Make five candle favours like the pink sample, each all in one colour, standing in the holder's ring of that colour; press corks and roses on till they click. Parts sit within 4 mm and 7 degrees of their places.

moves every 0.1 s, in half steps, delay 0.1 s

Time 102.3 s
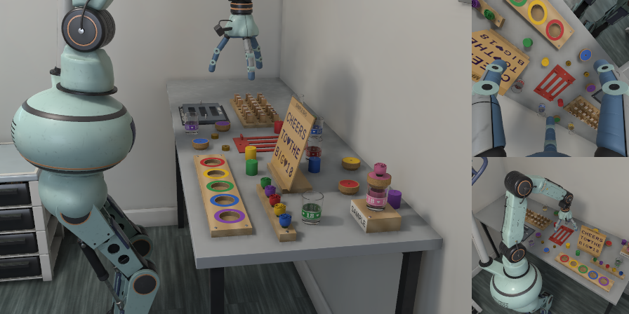C522 R504583619500600500467500594142t500418647i571541647m429541647e435469625

hold
B505502495
B516508483
B530516468
B541521457
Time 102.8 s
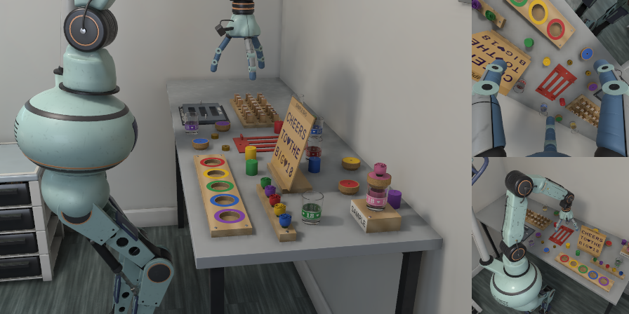C522 R507583618500600500470500595142t500418647i571541647m429541647e437469627

B544522454
B540519458
B528513470
B513506486
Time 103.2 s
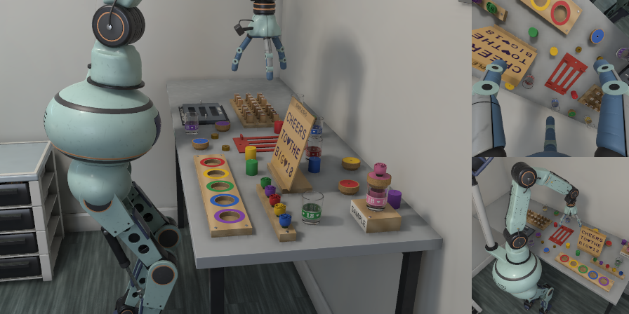C522 R521583621499600500482500598142t500418647i571541647m429541647e451468636

hold
hold
hold
hold
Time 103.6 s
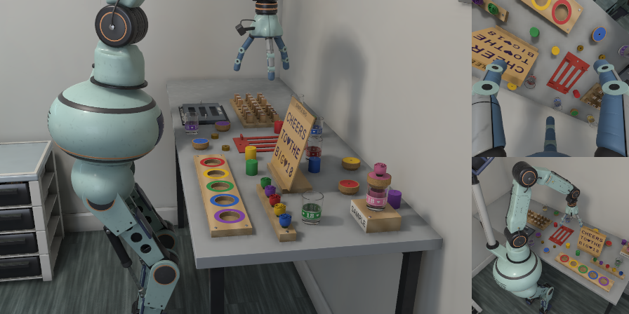C522 R521583619500600500484500599142t500418647i571541647m429541647e454469638

hold
hold
hold
R510494500500504500500t500511500i491495500m509495500
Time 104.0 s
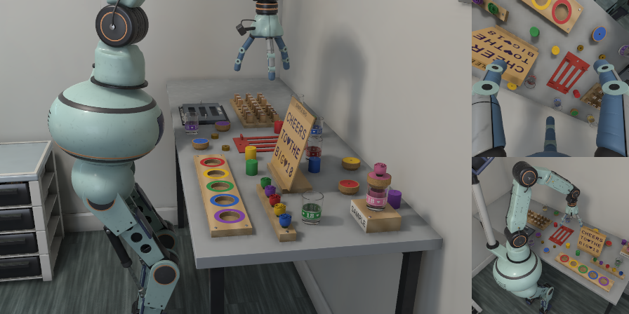C522 R521583620500600500484500599142t500418647i571541647m429541647e454469638

R523490500500508500500t500512500i490494500m510494500
R542496501500518500500t500511500i490495500m509495500
R556506499500526500500t500507499i491495499m509495499
R560512500500532500500t500506500i491495500m509495500
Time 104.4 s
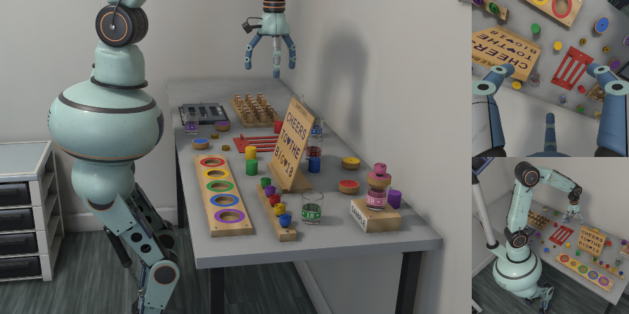C522 R529582620500600500496500600121t500432647i559534647m441534647e459471637

R557516501500534500500t500505500i491494500m509495500
R553516500501534498500t500506500i490494500m510494500
R551516499501534498500t500507500i490494500m510494500
R551514499498534499500t500508500i490494500m510494500
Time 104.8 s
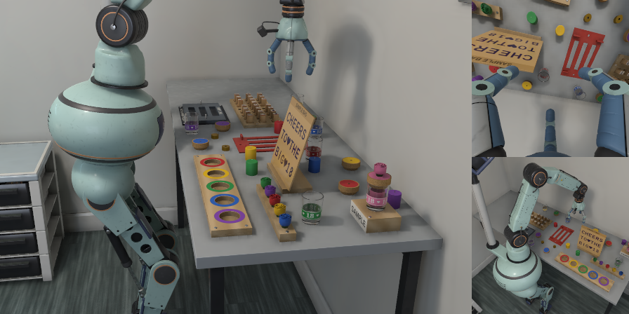C522 R540585620499600500519500598101t500438647i549528647m451528647e467475636

R553516500498534499500t500508500i490494500m510494500
R559520502501534498500t500508500i496498500m504498500
R560528500501530498500t500508500i496498500m504498500
R548540499500522500500t500508500i497498500m504498500
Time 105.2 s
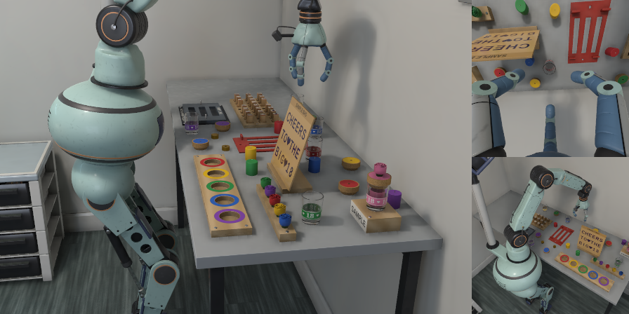C522 R552589620500600500543500590080t500448647i540523647m460523647e477482634

R534554498498514499500t500501500i499499500m501499500
R518574499t500507499i489493498m511493498
R506590499t500505500i499499500m501499500
R500598500501500498500
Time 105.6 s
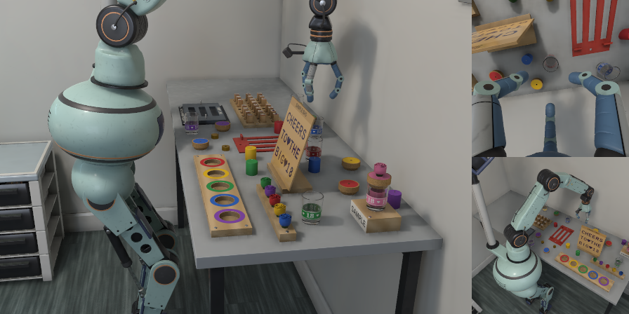C522 R558603620499600500551501586067t500454646i534519646m466519646e487490633

R500596500t500502500
R500580500
R499562502
R499540502
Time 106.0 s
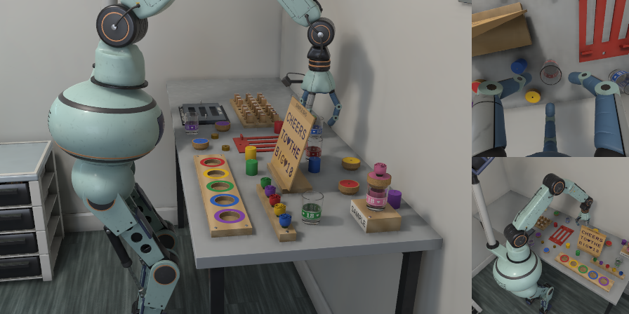C522 R558622620500600500551500586068t500458646i536520647m464521647e495500632

R500522500
R500510500
R500502500
hold
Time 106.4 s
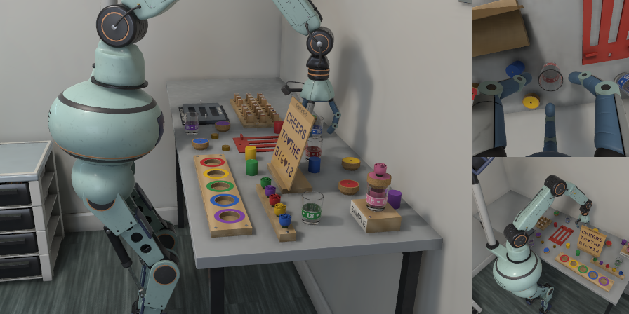C522 R558627620500600500551500586068t500458646i536520647m464521647e497503631

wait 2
R500508500
R499518502
R499530502
R499538502
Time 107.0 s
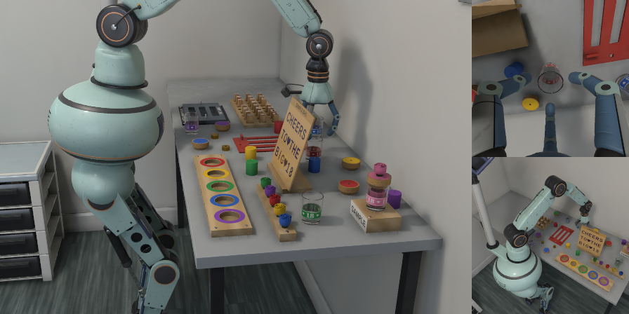C522 R558629620500600500551500586068t500458646i536521647m464521647e498504631

R500536500
R500528500t500505500i495498500m505498500
R498520499
R500510500i495498500m505497500
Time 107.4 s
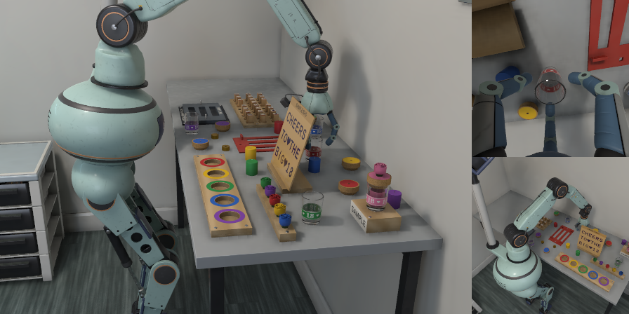C522 R558636620500600500551500586064t500460646i535520647m465520647e501508631

R500504500t500505500i495497500m505497500
R500502500t500505500i495497500m505497500
Ri495497500m505497500
Rt500505500i495497500m505497500
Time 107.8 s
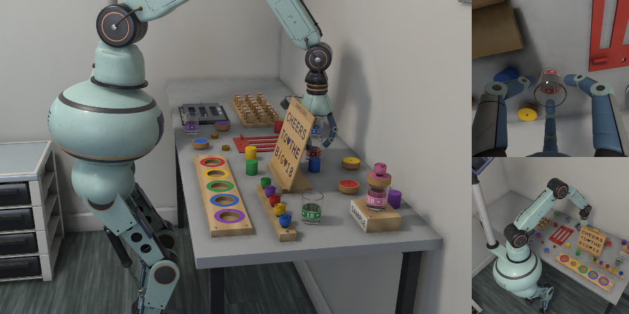C522 R558637620500600500551500586051t500466646i529517647m471517647e501509631

Rt500505500i495497500m505497500
Ri498499499m501500499
Rt500502499i495497498m505497498
Rt500508497i487493495m513493495
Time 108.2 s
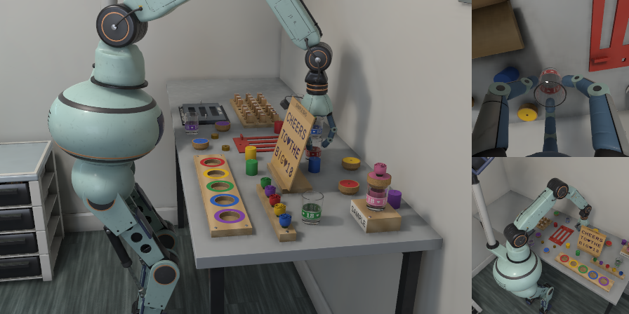C522 R558637620500600500551500586045t500470647i526515647m473515647e501509631

R500498500t500514494i480488491m521488491
R500486500t500516494i478488490m522488490
R500468500
R500440500
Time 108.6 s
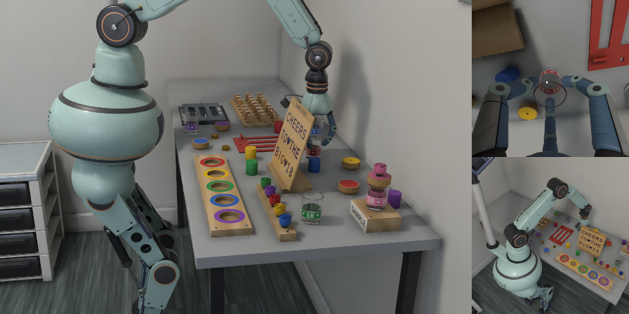C522 R558634620500600500551500586042t500471646i525514646m475514646e500507631

R500418500
R500402500
R499394502
R496388502
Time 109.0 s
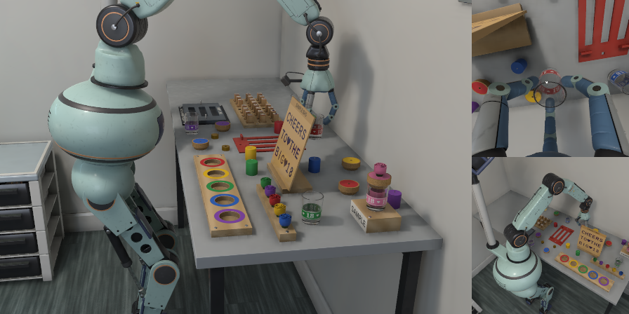C522 R558617620500600500551500586042t500471646i525514646m475514646e494499632

R486392502
R458412509499498502500
R426438515499496502500
R405472513500494500500
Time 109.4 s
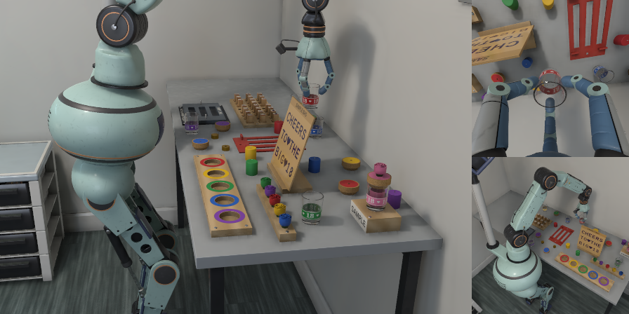C522 R552596621500600500550500586042t500471646i525514646m475514646e483486634

R396504509502494501500
R394524500500494503500
R395530493500492503500
R395534486500492500500
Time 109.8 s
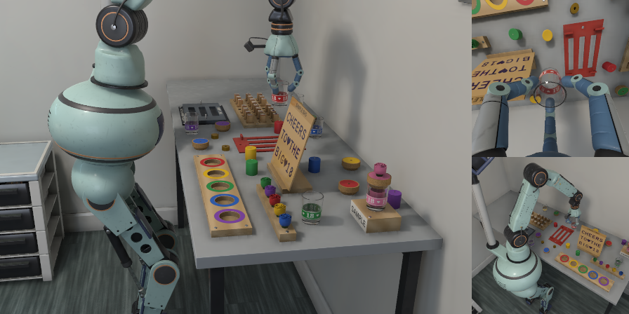C522 R529597622500600500546500589042t500471646i525514646m475514646e468476636

R396534479500492500500
R400532470499492502500
R403534462499492502500
R408538456500492503500
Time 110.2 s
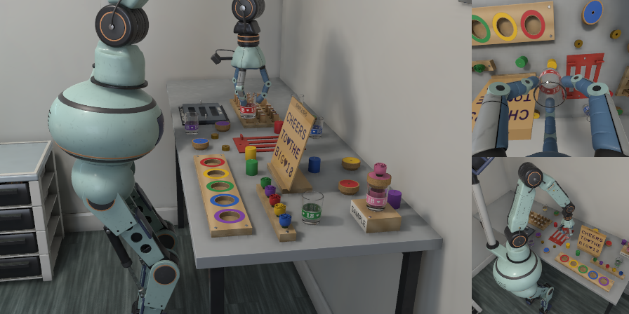C522 R507605617501600500541500591042t500471646i525514646m475514646e460471635

R413546452500494503500
R425560451499494502500
R439570454
R459570469
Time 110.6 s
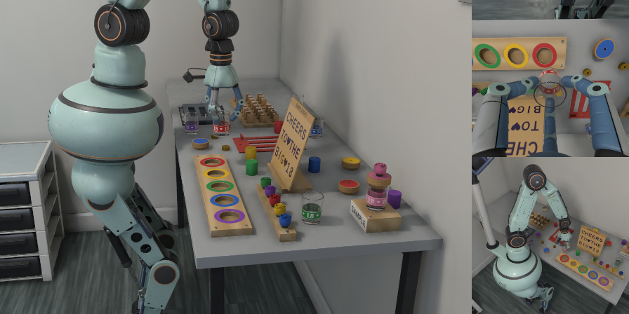C522 R489616607500600500536500593042t500471646i525514646m475514646e461472628

R474564481500498500500
R487544490
R495526496
hold
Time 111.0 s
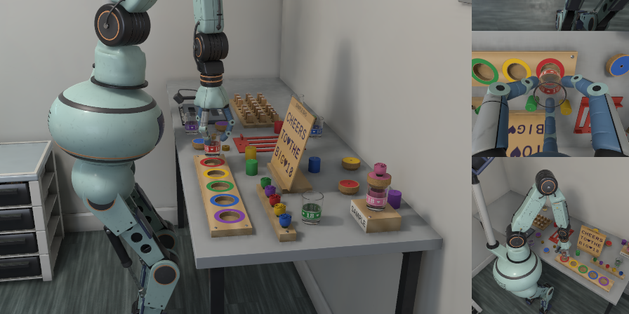C522 R484628603500600501536499593042t500471646i525514646m475514646e470480619

R500502500
R500500500
hold
hold
R500506500
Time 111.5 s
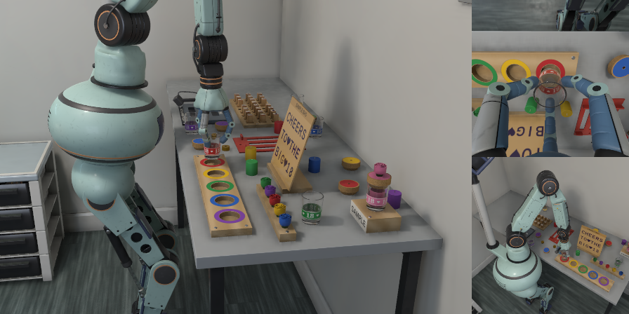C522 R484629603500600500535500594042t500471646i525514646m475514646e472481618

R499514502i478490490m522489490
R500522503
R502526501
R500522500
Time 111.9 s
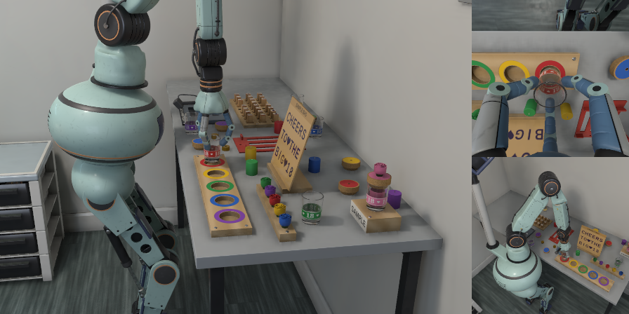C522 R484632603500600500535500594042t500471646i525514646m475514646e475485616

R500516500
R500510500
R500506500t500511496i484492493m517492493
Rt500504499i494497498m506497498
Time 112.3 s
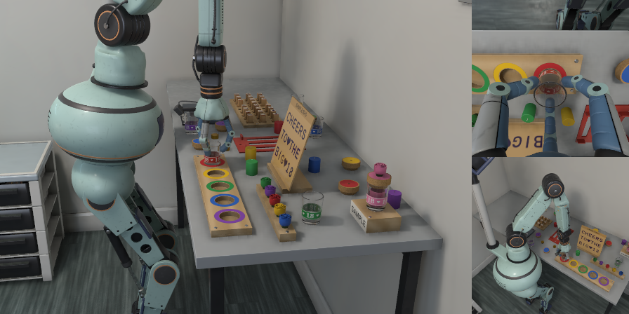C522 R484635603500600500535500594042t500471646i525514646m475514646e477487615

Rt500499500i501501500m499500500
Rt500497500i503502500m497501500
Rt500495500i504502500m496502500
hold
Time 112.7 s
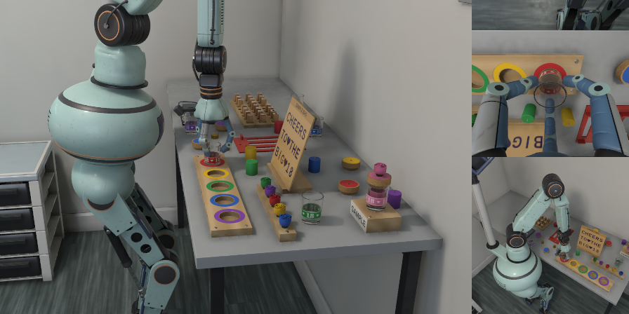C522 R484636603500600500535500594047t500468646i527516647m472515647e478487614

Rt500498500i503502500m497502500
Ri502501500
Rt500499500
Rm500501500
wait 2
R500488500t500496501i504502500m497502500
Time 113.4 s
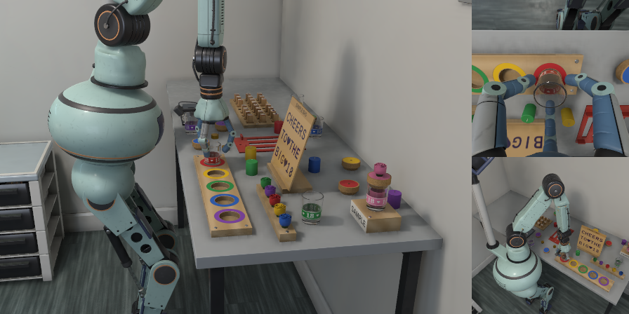C522 R484636603500600500535500594055t500465646i530518647m469518647e478487614

R500472500
R500458503m497502500
R502450507t500504500i497498500m503498500
R517460528499502502500t500505499i494496499m506496499
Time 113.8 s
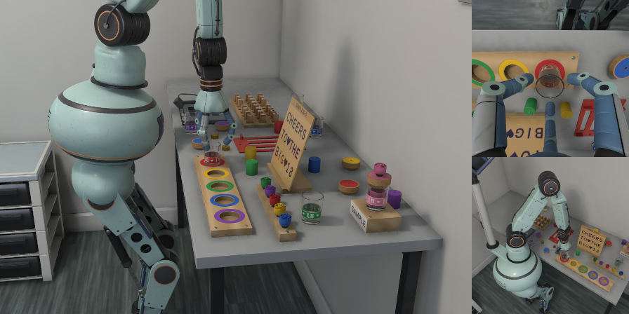C522 R485628604500600500535499594061t500462647i534519647m467519647e471480619

R534476551499506502500t500504500i497498500m503498500
R550494570500508500500t500505499i495497499m505497499
R557504581500510500500t500501500i500500501m500501500
R558506586500510500500
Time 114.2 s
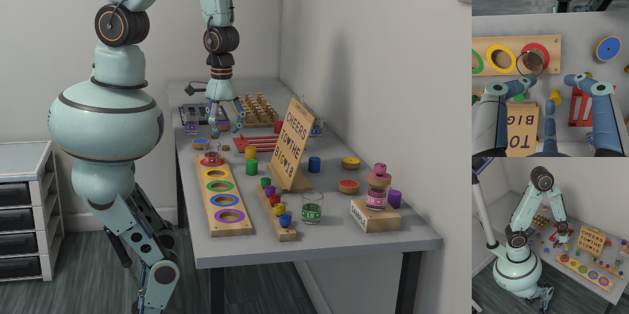C522 R493625615500600499539501592050t500467646i529516646m472516646e471478627

R559506587501512498500
R559508587503514500500
R561508586503514500500t500499500m499500500
R559508587501514498500
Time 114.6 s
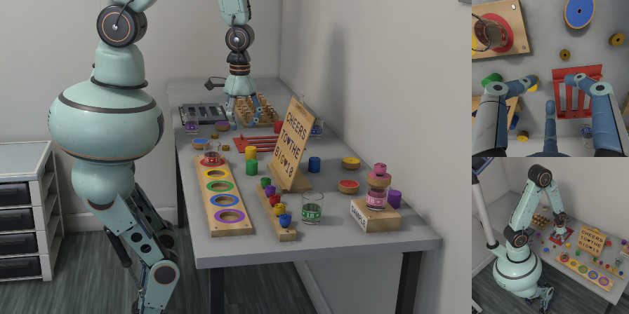C522 R505626634500600499547501588052t500467646i530517647m471517646e476481638

R559508587501514498500
R559508587502514501500
R558506586502514501500
R558508586501514498500
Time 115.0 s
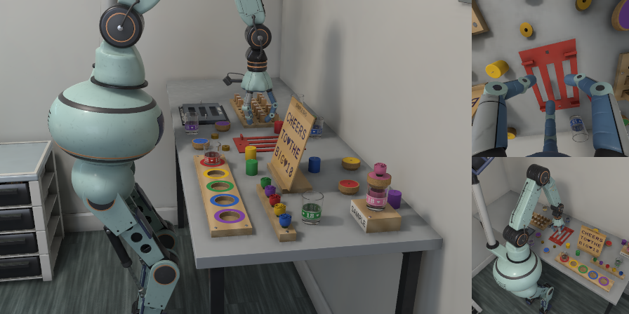C522 R518628653499600499556501583052t500466646i530517647m470517646e482486648

R559508587501512498500
R559508585501510498500
R555508579501510498500
R547514568
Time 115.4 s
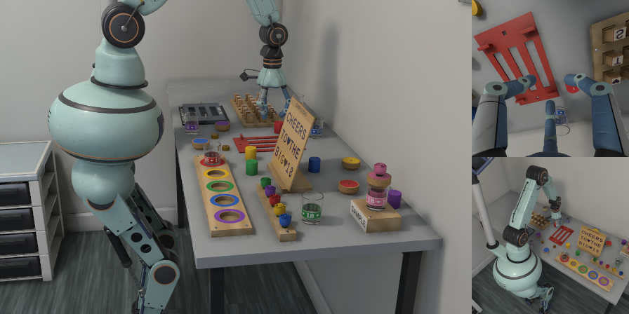C522 R531630672500600499563501578052t500466646i530517647m470517646e487492658

R534518551503504500500
R521516531
R509512514
R504508505
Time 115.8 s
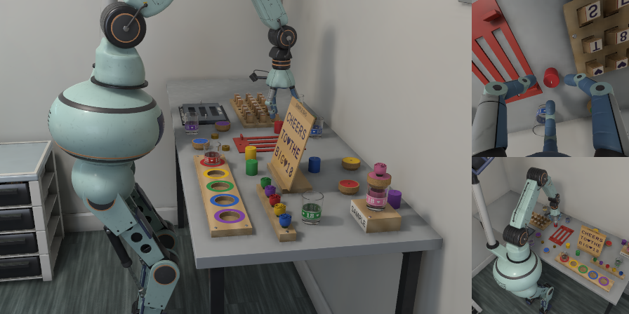C522 R537633681500600499565501576052t500466646i530517647m470517646e491498664

hold
hold
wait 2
R497510498
R497520498
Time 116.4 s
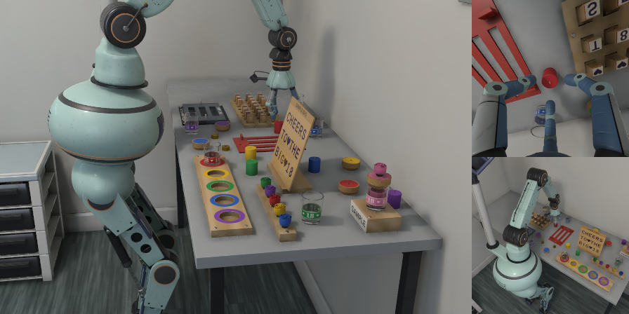C522 R538634682500600500565500576052t500466646i530517647m470517646e491499664

R498530499
R500532500t500504500i494497499m504498500
R498524499
R498514499t500504500
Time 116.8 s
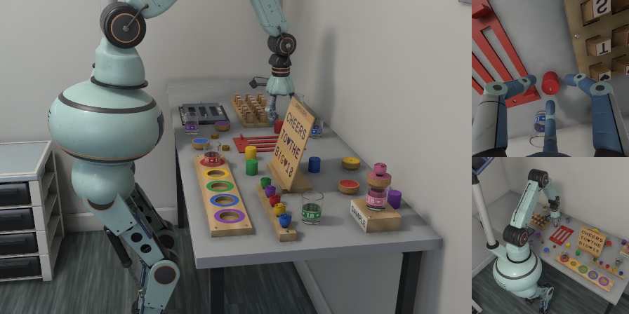C522 R537640681500600500565500576051t500467646i529516647m471517646e494503665

Rt500504500i496498500m503498500
Rt500504500i496498500m503498500
Rt500504500i496498500m503498500
Rt500504500i496498500m503498500
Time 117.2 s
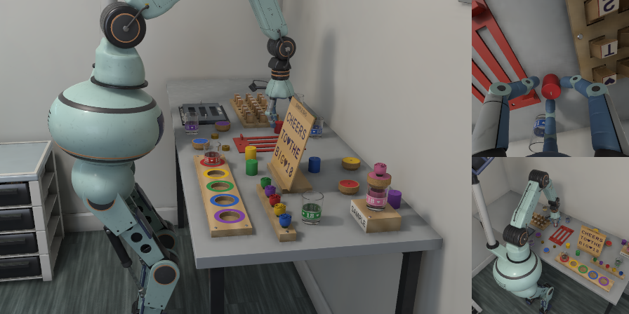C522 R537641681500600500565500576038t500473646i522513646m476514646e495504665

Rt500504500i496498500m503498500
Rt500504500i496498500m503498500
Rt500504500i496497500m504498500
Rt500504500i501500500m499501500
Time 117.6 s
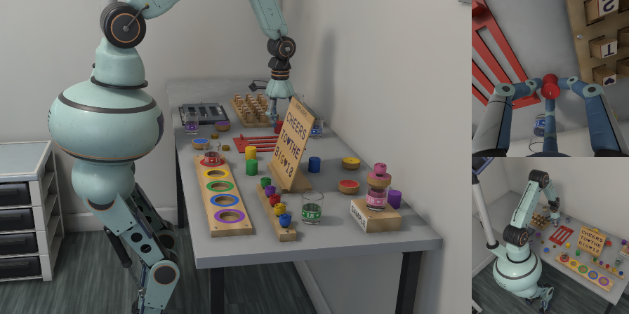C522 R537641681500600500565500576031t500477646i519511647m478512646e495504665

R500498500t500501500i498499499m501500500
R500486500t500504498i492496496m507496497
R500470497t500507497i487493494m513492495
R491448486t500510495i485492493m515491493
